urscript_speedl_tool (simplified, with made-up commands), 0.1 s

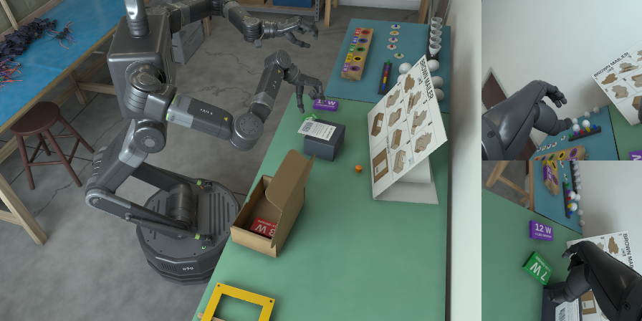R 184 938 1205, 20 90 -38, 88 1 47, 52, tips 15 1 124, 15 93 125, 6 44 74, -10 41 65, -21 39 59. L 192 772 1379, 78 62 -10, -61 79 8, 30, tips 15 -24 125, 23 -69 125, 6 -69 125, -10 -40 66, -21 -39 59. Base. Camera 1825, -6 70 71, 100 9 0

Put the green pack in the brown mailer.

right: speedl(in_tool([0.000, 0.000, 0.000, 0.00, 0.00, 0.00]), a=5)
right: rq_move(117)
right: set_thumb([0.000, 0.000, 0.000])
right: set_index([0.000, 0.000, 0.000])
right: set_middle([0.000, 0.000, 0.000])
right: set_ring([0.000, 0.000, 0.000])
right: set_little([0.000, 0.000, 0.000])
left: speedl(in_tool([0.000, 0.000, 0.000, 0.00, 0.00, 0.00]), a=5)
left: rq_move(173)
left: set_thumb([0.000, 0.000, 0.000])
left: set_index([0.000, 0.000, 0.000])
left: set_middle([0.000, 0.000, 0.000])
left: set_ring([0.000, 0.000, 0.000])
left: set_little([0.000, 0.000, 0.000])
set_base([0.000, 0.000, 0.00])
